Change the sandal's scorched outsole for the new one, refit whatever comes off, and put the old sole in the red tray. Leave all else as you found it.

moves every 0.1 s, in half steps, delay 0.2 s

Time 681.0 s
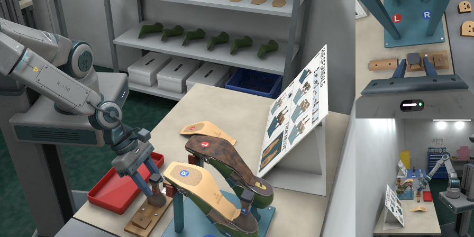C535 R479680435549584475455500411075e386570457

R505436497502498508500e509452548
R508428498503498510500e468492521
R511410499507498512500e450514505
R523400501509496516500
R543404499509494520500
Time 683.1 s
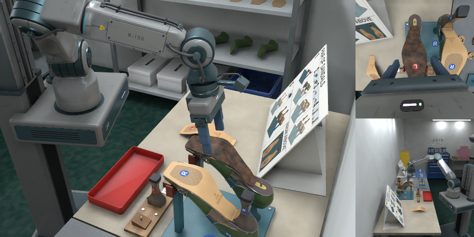C535 R517643434517598493464500407085e422569454

R498514501
R498526501
R500526500
R500518500
R501510502
hold
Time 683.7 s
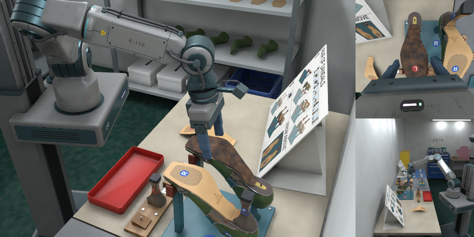C535 R517647434517598493464500407085e423571453

hold
hold
R500500500500500500460
R500500500500500500460
R500500500500500500460
R500500500500500500490
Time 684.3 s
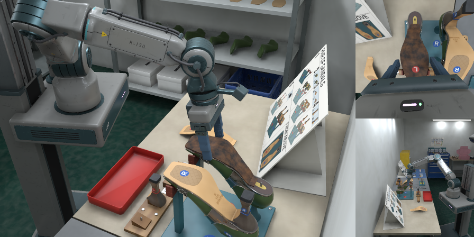C535 R517648434517598493464500407075e423571453

R500500500500500500490
R500500500500500500490
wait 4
R500496500
R500492500
R500488500
R500484500
hold
R500498500
hold
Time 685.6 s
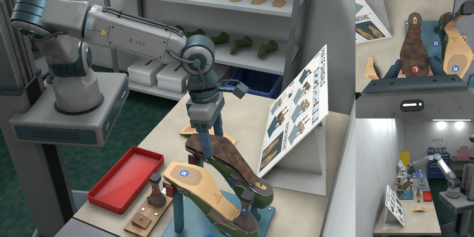C535 R517646434517598493464500407074e423570453

hold
R500496500
R500484500e497490495
R500468500e497472495
R500454500e499458498
R500446500e499454503
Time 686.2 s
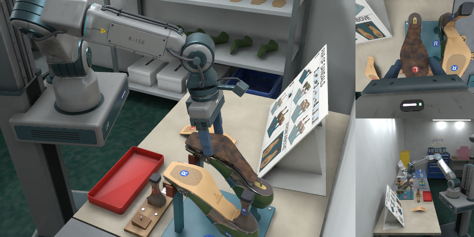C535 R517643434517598493464500407074e422567453

R500448500e498454504
R498458501e498458501
R500462500e499460498
R500460500e499458498
R500460500e500456500
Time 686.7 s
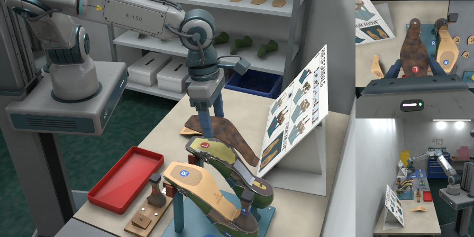C535 R517631434517598493464500407074e422556453

R500470500e501462497
R500484500e501480497
Re499494498
hold
hold
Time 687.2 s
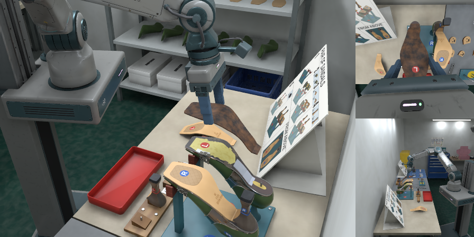C535 R517623434517598493464500407074e422548453

R483498510497508499500
R466498522495518498500
R448496534493528495500
R438496540491534496500
R431496541491536496500
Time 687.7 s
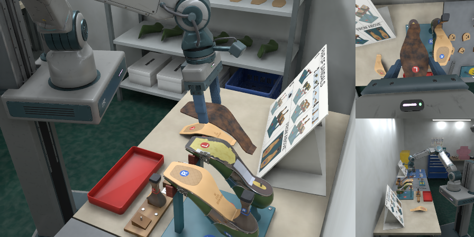C535 R512623437517598489455498411074e417541458

R431496544491538496500
R431498544492538498500
R432500543490538499500
R435506539489538497500
R437512538489536497500
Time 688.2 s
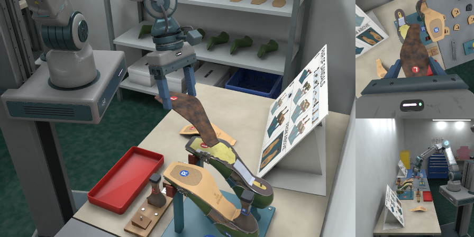C535 R494623448514596475427493432074e410524482

R444522534492536498500
R450534529492538498500
R457546525489538497500
R461554524489538497500
R466562522489538497500e530516455
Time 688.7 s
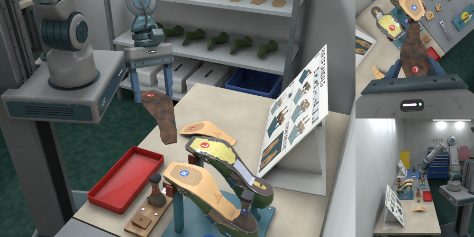C535 R478630457506592462408490462074e415516502

R469570515491538496500
R471576514491538496500
R472576516489538497500
R473576518489538497500
R472576516489538497500e570566417
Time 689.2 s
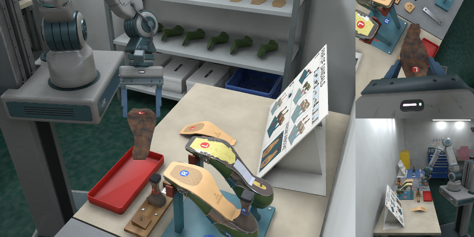C535 R470648462494588454400491496074e427524485

R472576516489538497500e572574420
R473576518491538496500e575580430
R477578516492530498500e573584438
R482576513494522497500e563586446
R490558506496512498500
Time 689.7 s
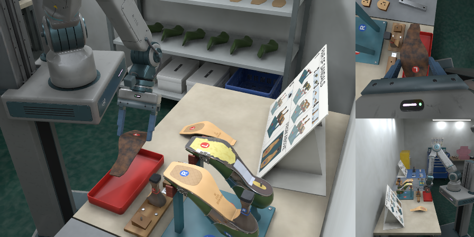C535 R462668466480584450405495530074e447544465

R495534503
R498514501
hold
hold
hold
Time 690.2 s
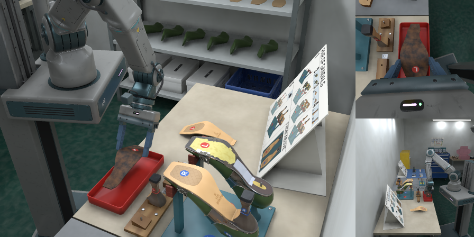C535 R461679467477583450407497537074e453554460

hold
R503518501500502500500
R504536500499502498500
R503546498
R500546500
R500534500
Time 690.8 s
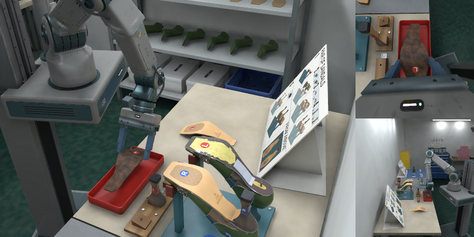C535 R461684467477583450408498538074e457560457

R500520500e505526488
R500510500
hold
hold
hold
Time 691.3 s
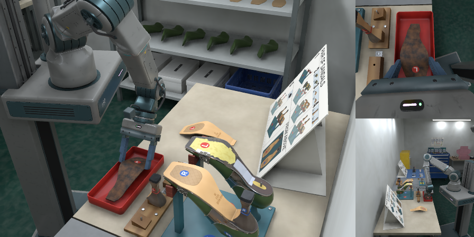C535 R461691467477583450408498538074e459567455

R498498501500500500510
R500498500500500500507
R500500500
hold
hold
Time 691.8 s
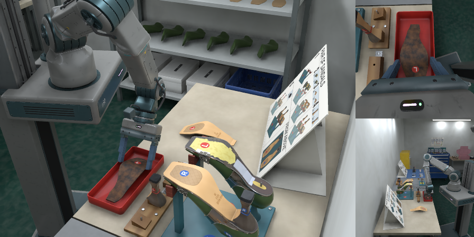C535 R461691467477583450408498538081e459566455

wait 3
R500476500
R504452502500496500500
R516452516501484502500
R530468529504472502500
R540482535504466502500e516486523
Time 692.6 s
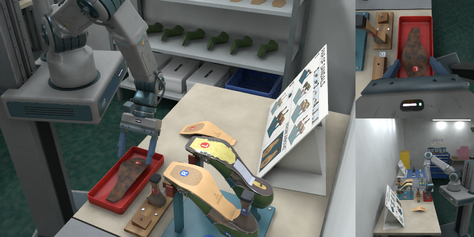C535 R462684468480583449406498534081e457559459

R541492536504464502500
R541496536505464502500
R541496539505464502500
R541496539504464502500
R542496538504464502500
